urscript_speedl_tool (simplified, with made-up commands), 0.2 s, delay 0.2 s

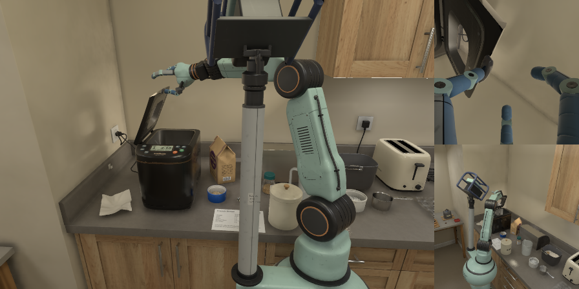R -221 154 1112, -86 25 44, -27 -96 2, 79, tips 0 -46 146, 43 25 146, -42 24 146. Base. Camera 699, 0 37 93, 100 1 0

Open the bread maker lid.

speedl(in_tool([0.056, 0.084, 0.135, -0.08, -0.05, 0.04]), a=5)
rq_move(111)
set_thumb([0.000, 0.000, 0.000])
set_index([0.000, 0.000, 0.000])
set_middle([0.000, 0.000, 0.000])
set_base([0.000, 0.000, 0.00])
